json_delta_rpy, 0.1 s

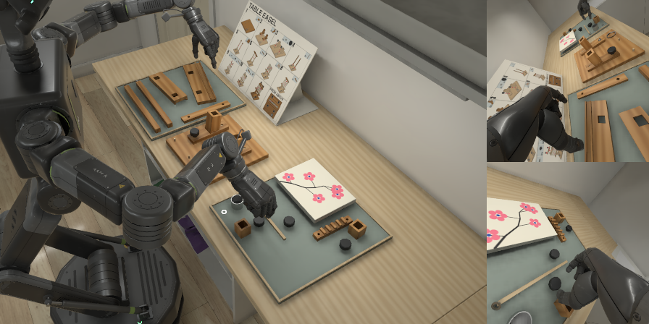R 495 -331 945, 1 0 -100, 71 -71 0, 25, tips 15 18 124, 15 74 125, 6 43 74, -10 40 66, -21 39 59. L 505 342 1013, 0 0 -100, -50 87 0, 56, tips 15 2 124, 15 -95 125, 6 -44 74, -10 -40 66, -22 -39 60. Base. Camera 237 -1059 1887, 20 68 -70, 96 -28 0

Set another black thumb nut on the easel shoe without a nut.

{"right": {"position": {"x": 1.0, "y": 0.6, "z": -5.0}}, "left": {"grip": 0.58}}
